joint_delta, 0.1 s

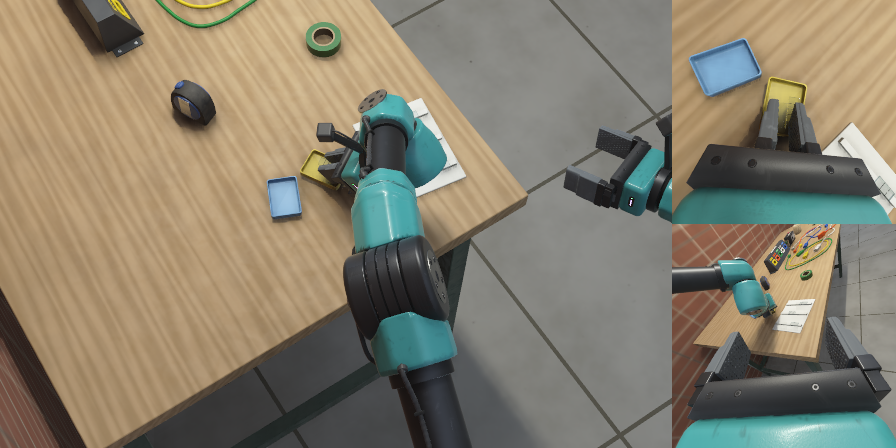R joints 25 21 130 121 54 23, 535 -273 201, 88 44 -17, 39 -88 -26, 94. L joints -19 69 61 103 -54 100, 801 8 26, 58 42 -70, 58 -81 0, 16. Camera 0 426 1617, 40 -21 -89, -50 -87 -2

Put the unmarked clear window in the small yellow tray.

L499495501504498494499
